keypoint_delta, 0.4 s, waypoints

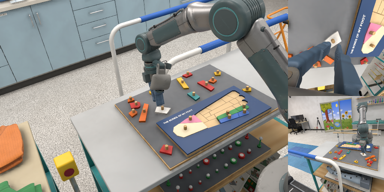R -4 639 845, 9 97 -21, 35 -23 -91, 16. Base. Camera 1508, -6 58 81, 99 11 0

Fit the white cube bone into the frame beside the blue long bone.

R513520504499499499498499499 B500500500
